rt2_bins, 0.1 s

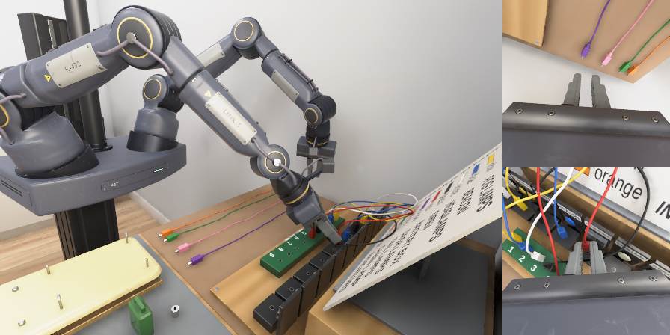R 702 90 66, 64 31 -71, 44 -90 0, 11. L 573 359 102, -4 37 -93, -99 -10 0, 16. Base. Camera 760 -419 382, -45 83 -34, 86 50 7

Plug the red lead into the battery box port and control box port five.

0 128 128 126 128 128 128 255 128 128 128 128 128 128 218 128 128 128
